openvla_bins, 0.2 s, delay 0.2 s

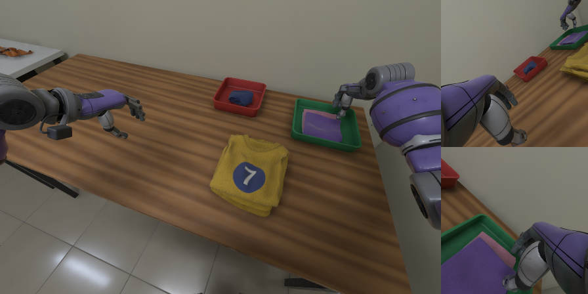R 437 -137 635, 10 59 80, 23 -80 56, 46, tips 15 17 124, 21 77 125, 4 78 125, -13 78 121. L -241 -59 464, 11 45 88, -49 80 -35, 49, tips 15 -15 124, 21 -79 125, 3 -80 126, -13 -80 122. Base. Head 0 52. Camera 505, 0 -62 -78

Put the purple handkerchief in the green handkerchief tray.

124 125 136 131 128 134 110 127 127 128 128 128 128 128 128 128 128 126 128 128 128 128 128 128 128 131 128 128 128 128 128 128 128 128 128 128 128 128 128 128 128 128 128
